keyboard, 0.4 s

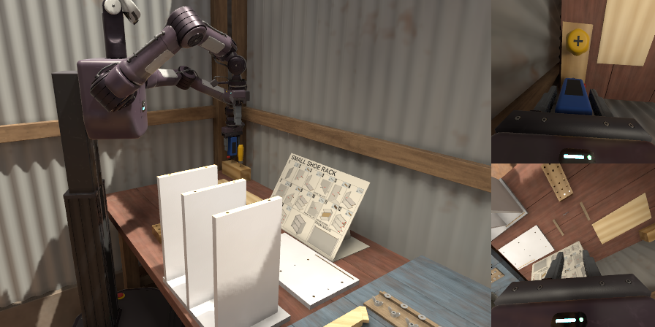R -29 279 1388, 1 100 0, -16 0 99, 36. L -73 550 1972, 0 100 0, -83 0 -56, 63. Base. Camera 711, 0 31 95, 100 -1 0

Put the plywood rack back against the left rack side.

L> r16 z3
